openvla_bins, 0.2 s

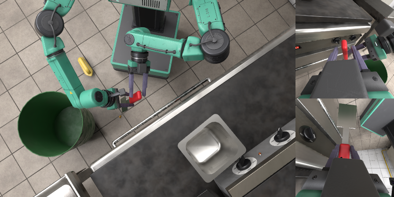R -77 6 1094, 54 3 84, -16 -98 14, 35. L -41 -20 1022, -6 93 37, -92 9 -39, 45. Camera 1817, 0 -14 -99

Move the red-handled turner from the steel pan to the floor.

127 129 129 128 130 133 80 129 110 120 128 128 128 142
